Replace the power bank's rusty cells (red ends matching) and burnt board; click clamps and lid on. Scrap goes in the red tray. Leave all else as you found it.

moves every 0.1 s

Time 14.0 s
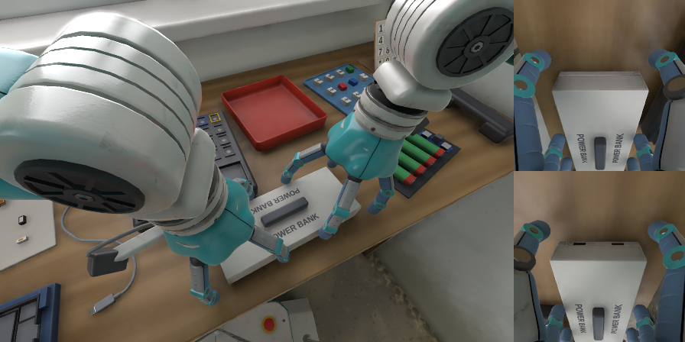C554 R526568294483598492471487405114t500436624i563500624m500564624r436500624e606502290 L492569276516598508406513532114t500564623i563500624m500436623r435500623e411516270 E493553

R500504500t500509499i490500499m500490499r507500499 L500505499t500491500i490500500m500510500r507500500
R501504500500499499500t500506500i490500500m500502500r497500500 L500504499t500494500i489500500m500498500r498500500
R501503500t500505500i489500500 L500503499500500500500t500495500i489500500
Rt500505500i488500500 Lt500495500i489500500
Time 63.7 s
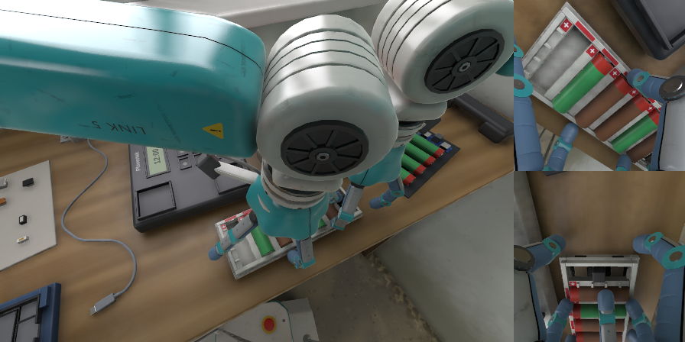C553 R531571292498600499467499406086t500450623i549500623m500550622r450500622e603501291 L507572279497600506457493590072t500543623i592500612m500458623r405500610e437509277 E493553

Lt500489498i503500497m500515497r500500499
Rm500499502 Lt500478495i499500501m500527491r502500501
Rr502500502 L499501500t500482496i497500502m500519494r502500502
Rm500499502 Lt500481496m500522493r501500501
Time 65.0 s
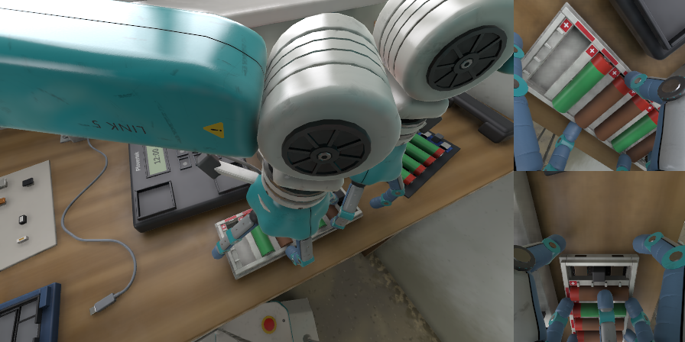C553 R531571292498600499467498406086t500450623i549500623m500550623r450500623e603501291 L507572279497600507457492590063t500540623i586500616m500464623r411500614e437509277 E493553

L500499499505500503500t500473491i497500502m500535485
Rr502500500 L500499499506500503500t500472491m500536484
L500498499506500503500t500471490i498500501m500537483
L500499499505500503500t500470490i498500501m500538482
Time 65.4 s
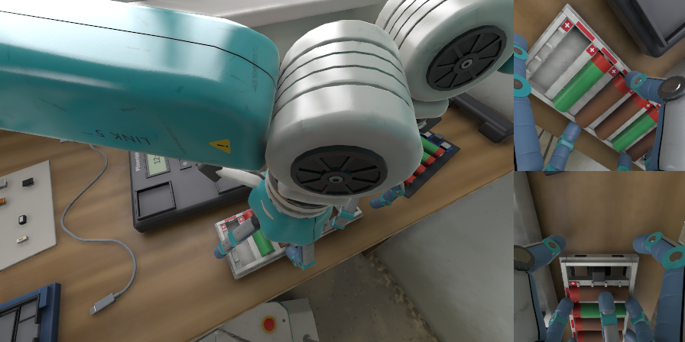C553 R531571292498600499467498406086t500450623i549500623m500550623r450500623e603501291 L507572279495599513458486590063t500540623i584500618m500464623r413500616e439508277 E493553

L500500499503500502500t500469489m500540481
Rm500498501r503500501 Lt500468488i499500501m500541479r502500501
R500499500500500500500 L500499500500500500500i499500501m500542478
Lt500467487i498500501m500543477r503500501
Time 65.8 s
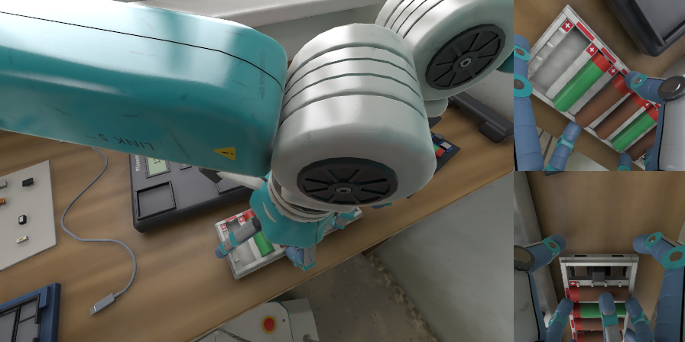C553 R531569295497600498466497406086t500450623i549500623m500550624r450500623e603500293 L508570281494599515459484590063t500540623i582500619m500463623r414500616e439507280 E493553

Lt500466487m500544476r504500502
Rm500498500 Lt500466486m500545474r505500503
Rr502500500 Lt500466486i499500500m500546473r505500503
Li499500501m500545474r504500502
Rm500498499 Lt500483496m500525492r502500501
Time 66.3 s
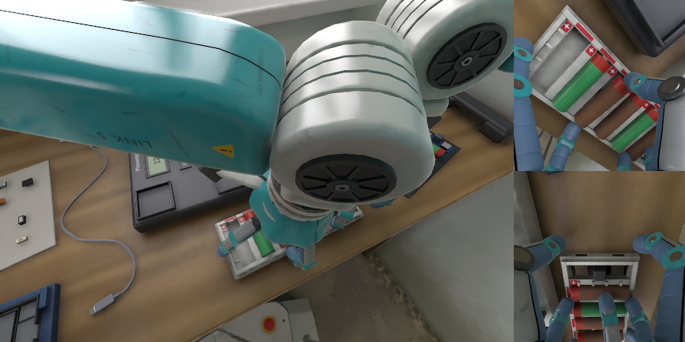C554 R531569295498600498466497406086t500450623i549500623m500550624r451500624e603500293 L508570281494599515459484590063t500539623i580500620m500463623r416500617e439507280 E493553

Lt500501500i501500500m500499500r499500500
Lt500502500m500498500
Lt500503500m500497500
Rr502500500 Lr501500500
Rr502500499 Lr503500501
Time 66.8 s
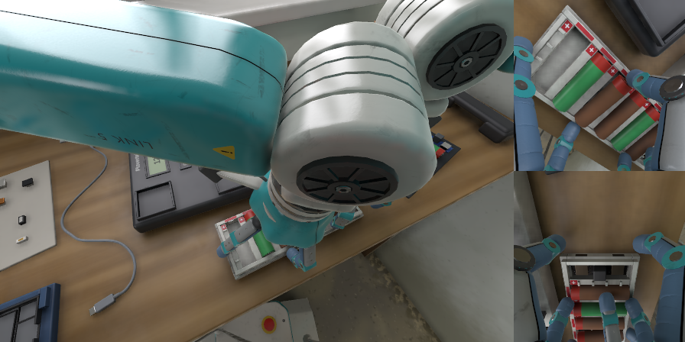C554 R531569295498600498466498406086t500450623i549500623m500550623r451500623e603500293 L508570281494599515459484590069t500543623i580500620m500461623r414500617e439507280 E493553

Lm500498500r502500501
L500499500499500500500r501500500
Rm500497500r501500500 L499499501498500500500
L499499501497500499500
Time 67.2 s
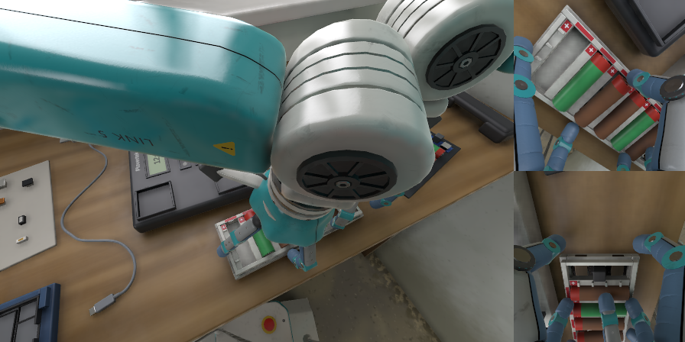C554 R531570295498600498466498406086t500450623i549500623m500550623r450500623e603500293 L508570282494599514459485590070t500543623i580500620m500459623r415500616e439507280 E493553

L499498502497500498500t500498500m500501500
L499498502495500498500
L499498502494500498500m500501500r501500501
L499499501495500498500i505500497m500501500r495500497
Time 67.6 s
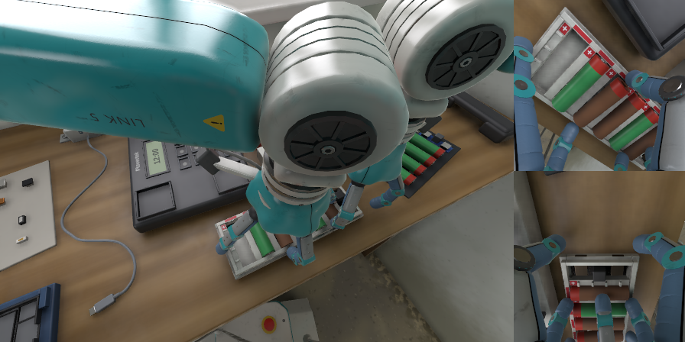C553 R531570295498600498466498406086t500450623i549500623m500550623r450500623e603500293 L507570282497600507458493591069t500541623i580500620m500459623r415500617e437507281 E493553

L499499501497500498500t500495500i516500488m500500501r488500492
Rr502500501 Li515500489m500500501
L500499499499500500500m500501500
L500499499t500496500m500501499
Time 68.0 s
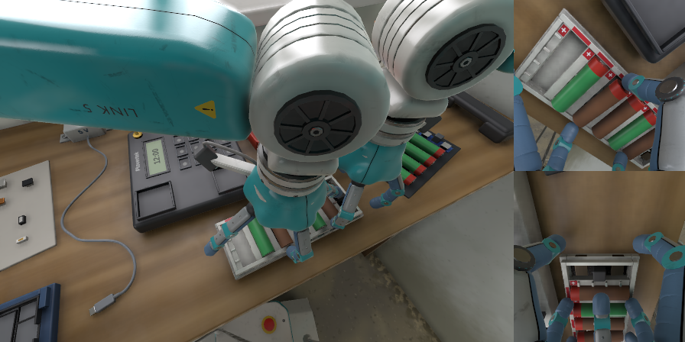C554 R531570295498600498466498406086t500450623i549500623m500550623r450500623e603500293 L507570283499600504458496591066t500537623i594500610m500458624r404500609e436507281 E493553

Lt500499500m500503499
Lt500495499i499500501m500508498r501500501
Lt500492498i495500504m500513497r504500503
Lt500491498m500514498r507500505
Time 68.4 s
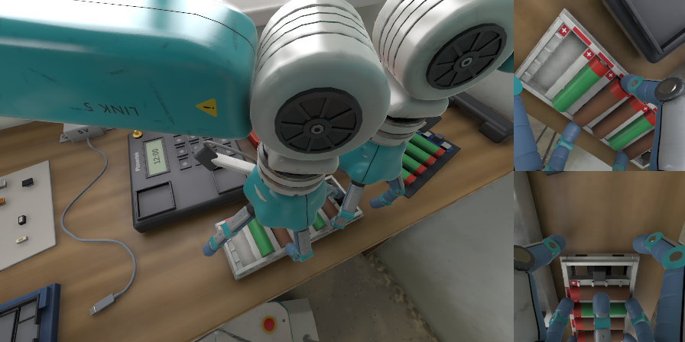C554 R531569295498600498466498406086t500450623i549500623m500550623r450500623e603500293 L507570283498600503458496591061t500536623i593500611m500462622r407500611e436507281 E493553

Rt500499500i501500501m500498501r501500500 Lt500489498i495500504m500513498r506500505
R500497500t500498500i503500501m500500501r499500500 Li495500504r505500504
R500493500i502500500r498500500 L500498499i495500504r506500504
R500486499t500498500m500501500 Li494500504
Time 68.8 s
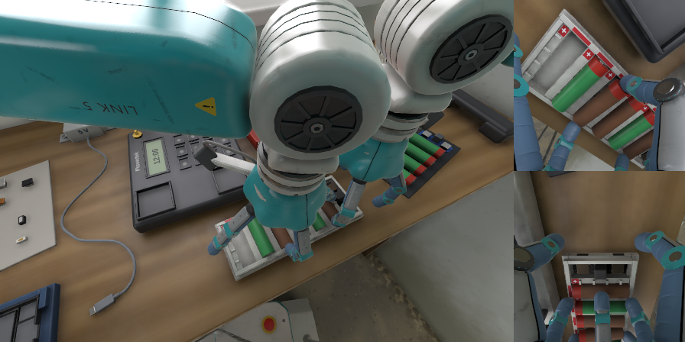C554 R531568295498600498466498406088t500449623i552500623m500550624r449500623e603499293 L507570282498600503458497591060t500535623i588500615m500462623r414500616e436507281 E493553

R500480499 L500497500i494500504m500514497r505500503
R506478502m500502500r499500500 L500494500i494500504r506500503
R515481506 L500490500i494500503r506500503
R527486512501500499500 L500487499
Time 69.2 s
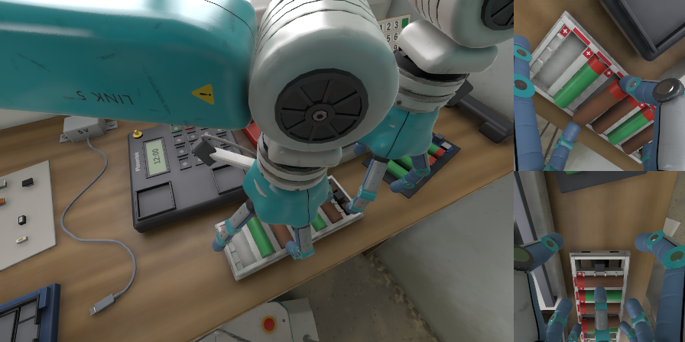C554 R536560297498600498466498406090t500448623i552500623m500552624r449500623e607494294 L507567283498600503458496591060t500535623i581500620m500462623r420500620e436506281 E493553

R537492516m500501499 L501484499r505500502
R539495518501500499500 L500480503501501500500i496500502r504500502
R537496516501500499500 L499477508501502500500
R527497512501500499500 L498478520501505500500
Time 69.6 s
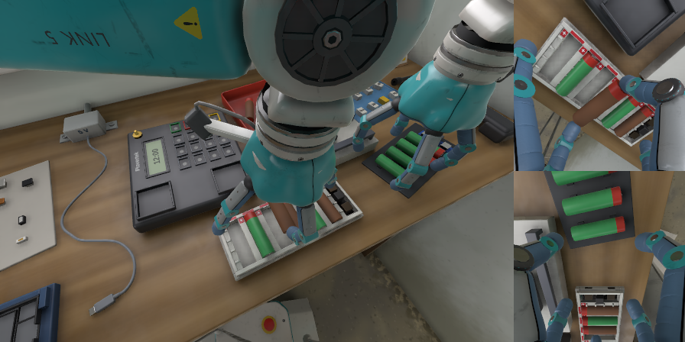C554 R550558303500600500466500406091t500448623i552500623m500552623r449500623e619486289 L507560284499600504460495591060t500535623i577500621m500462623r424500621e435503283 E493553

R515498506 L497480534501509500500
R506499502500500499500 L496485547502511500500
L495492553503512500500
L494496555503513501500
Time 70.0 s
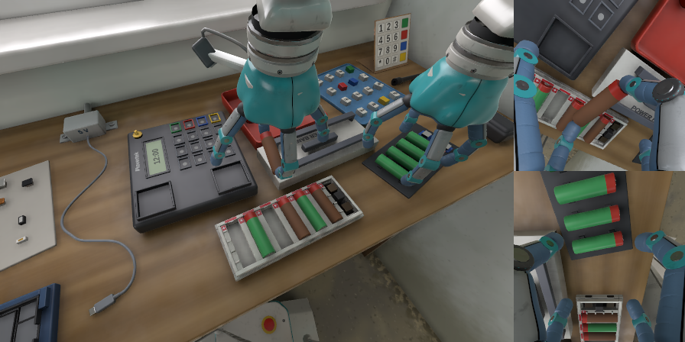C554 R554558305500600500466500406091t500448623i552500623m500552623r449500623e621484287 L505554306499600508476493597060t500535623i576500622m500462623r425500622e434495288 E493553

L494498555503513501500
L495499556503513501500
L495500556504513501500
L495505552504513501500
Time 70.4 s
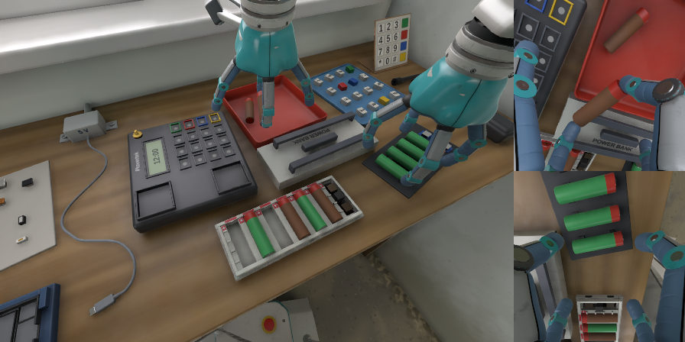C554 R554558305501600500466500406091t500448623i552500623m500552623r449500623e621484287 L503555327500599511493489599060t500535623i576500622m500462623r425500622e439489290 E493553

L496513546503512501500
L497520533502509500500
L498524518502505500500
L498522507
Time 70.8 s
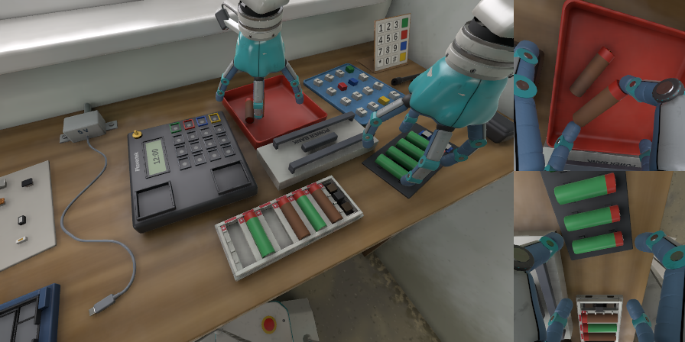C554 R554558305501600500466500406091t500448623i552500623m500552623r449500623e621484287 L502563342501599514506486599060t500535623i576500622m500462623r425500622e450490287 E493553

L499514502501501500500
L500507500
hold
hold
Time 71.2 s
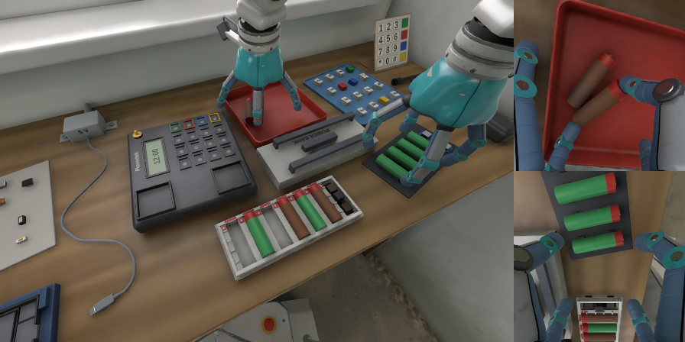C554 R554558305501600500466500406091t500448623i552500623m500552623r449500623e621484287 L502567343501599515507485599060t500535623i576500622m500462623r425500622e453492286 E493553

hold
L500500499t500492498m500512498
L500502499t500494498m500511498
L500502499m500509498
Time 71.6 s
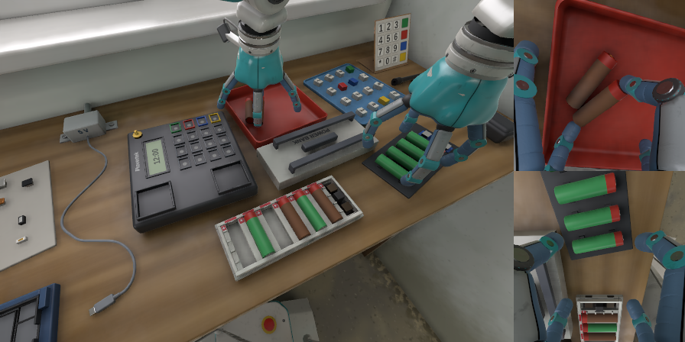C554 R554558305501600500466500406091t500448623i552500623m500552623r449500623e621484287 L502568343502599515507485599060t500535623i576500622m500462623r425500622e453492286 E493553

L500501499t500496499m500507499r499500500
L500500499t500498500m500502500r499500500
Lt500501500m500499500r501500500
Lt500502500m500498500r501500500
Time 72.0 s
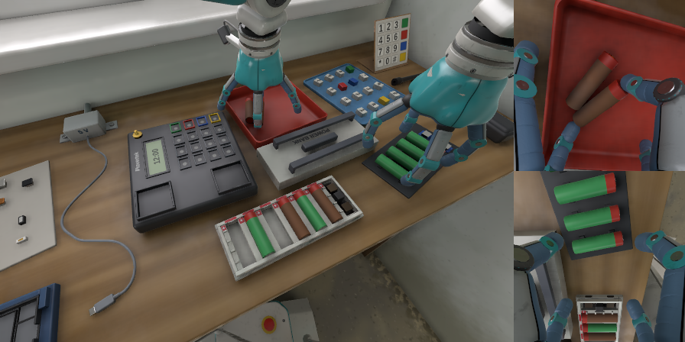C554 R554558305501600500466500406091t500448623i552500623m500552623r449500623e621484287 L502569343501599515506485599063t500536623i576500622m500461623r425500622e454492285 E493553

Lt500503500m500497500
Lt500503500m500496500
Lt500504500i504500498m500498500r496500498
Li512500493r488500493
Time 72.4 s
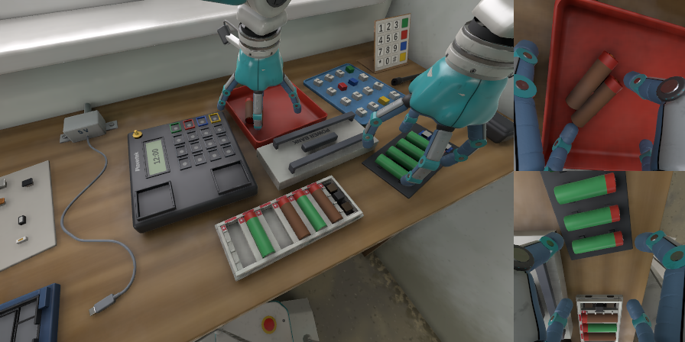C554 R554558305501600500466500406091t500448623i552500623m500552623r449500623e621484287 L502569343501599515506485599069t500540623i577500621m500458623r423500621e454492285 E493553

Li513500493m500501500r486500492
L500495500i513500492r486500492
L500490500i510500493r489500493
L500483499r493500494
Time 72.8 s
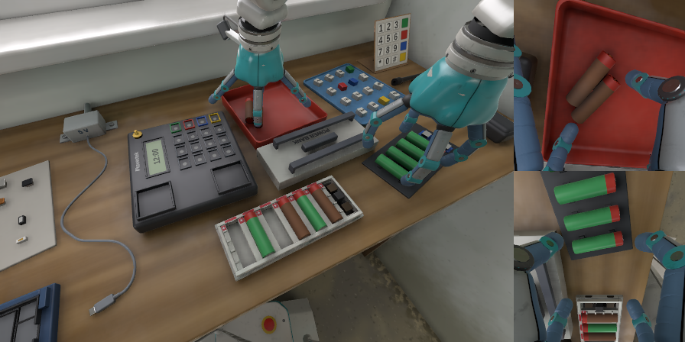C554 R554558305501600500466500406091t500448623i552500623m500552623r449500623e621484287 L502566343501599515506485599070t500541623i592500612m500458623r407500611e453491286 E493553

L500479499i504500496r496500496
L500480499i503500497
L500485499r498500498
L500492499i502500498r498500498
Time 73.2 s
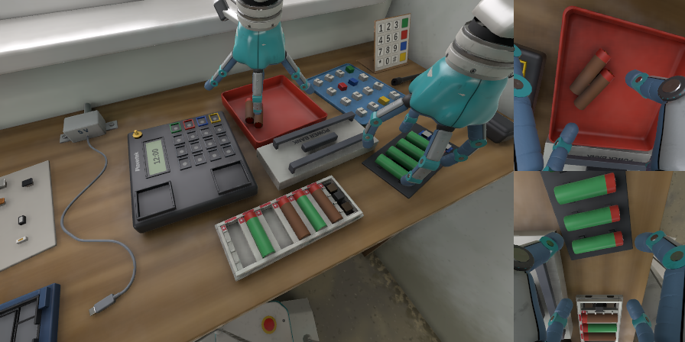C554 R554558305501600500466500406091t500448623i552500623m500552623r449500623e621484287 L502560343501599515506485599070t500541623i593500612m500458623r408500612e449488288 E493553

Li502500498r498500498
Lr496500496
Li502500498
Ri501500500r499500500 L500498499i504500496
Rt500497501i506500500m500503501r492500500
Rt500490502i520500498m500510502r482500498
Rt500486501i530500494m500516501r464500490
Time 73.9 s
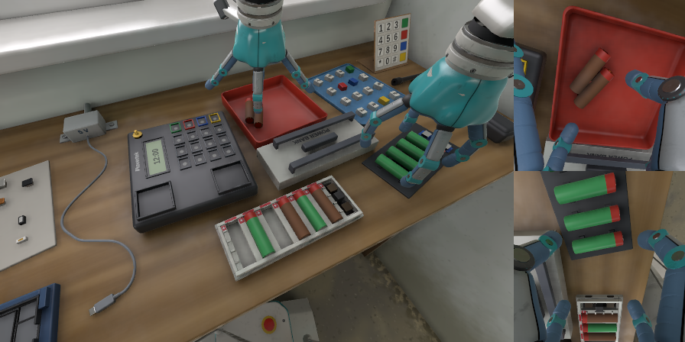C554 R554558305501600500466500406098t500444624i558500623m500556624r442500624e621484287 L502559343501599515506485599070t500541623i592500612m500458623r408500612e448488289 E493553

Rt500483499i537500487m500516500r467500489
Rm500511499
Ri516500490r489500493
Rr493500495
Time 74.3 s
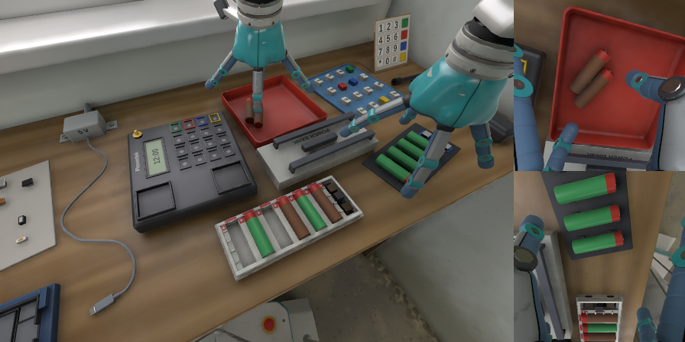C554 R554558305501600500466500406126t500428623i592500612m500572624r410500614e621484287 L502559343501599515506485599070t500541623i592500612m500458623r408500612e448488289 E493553

Rr494500495
Li503500497r497500497
Ri501500499 Lt500505502i501500500m500495502r499500500
Rr498500498 Lt500515503i493500505m500485503r507500505
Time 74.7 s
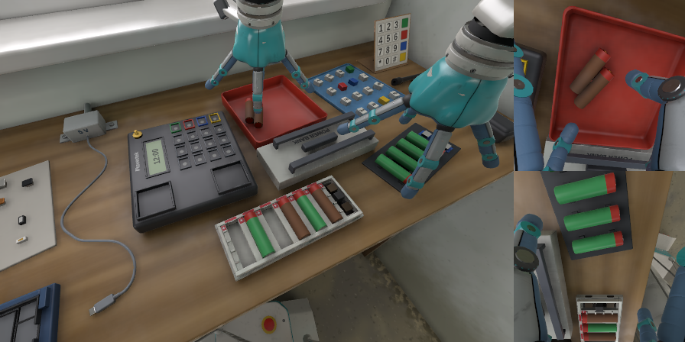C554 R554558305501600500466500406126t500427623i596500609m500573623r406500611e621484287 L502559343501599515506485599072t500542624i592500613m500458623r408500612e448488289 E493553

Rr498500498 Lt500521502i486500509m500476501r515500509
Lt500524499i482500510m500475499r518500510
Lt500518497m500482497
hold
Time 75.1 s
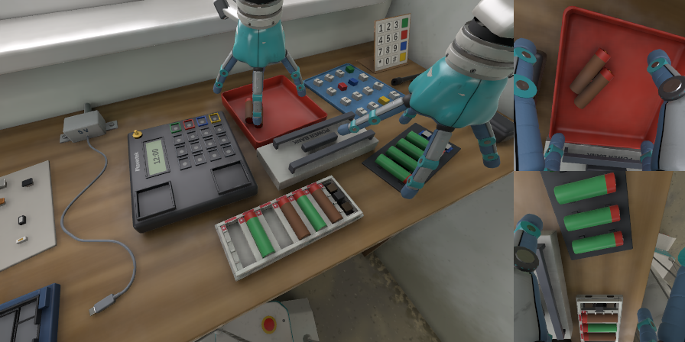C554 R554558305501600500466500406126t500427623i596500608m500573623r407500611e621484287 L502559343501599515506485599124t500568625i576500622m500431625r424500622e448488289 E493553

Rr498500498
hold
Rt500504500m500496500r497500497 L500498498500499500500m500499500
Rt500512500m500488500 L500495491499495500500
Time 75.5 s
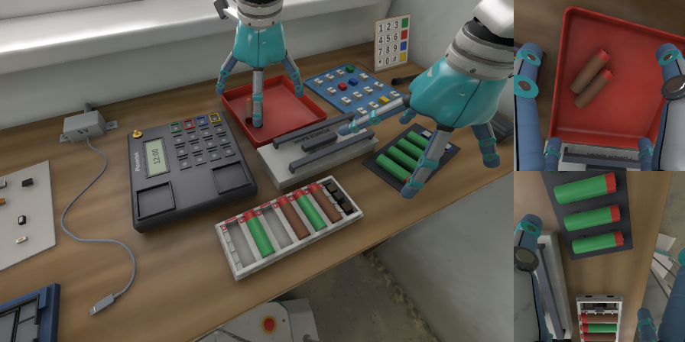C554 R554558305501600500466500406126t500428623i596500608m500572624r407500612e621484287 L502559343501599515506485599126t500573623i573500623m500428623r427500623e448488289 E493553

Rt500512500 L500492481499490499500
R499498499500499500500t500510499m500490499 L499491467498482497500
R497497498500497500500t500507499m500490499 L499492454497475497500
R490496494501490500500t500506500m500489500 L499494447497471497500e473515496
